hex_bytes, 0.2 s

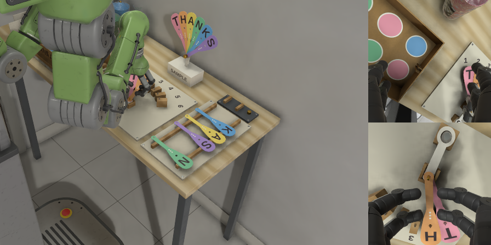R -91 851 1046, 1 100 1, -95 1 32, 21, tips 18 -19 130, 18 18 131, -18 18 131, -18 -18 130. L -251 759 1188, 21 96 18, 97 -20 -11, 126, tips 18 74 147, 18 -74 147, -18 -74 147, -18 74 147. Base. Camera 1671, 6 68 73, 100 -9 0

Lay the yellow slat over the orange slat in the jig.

80D7AE77D8017FF8A9D4B800800800800800800800800800800800800800800800800800800000800800800800800800800800800800800800800800800
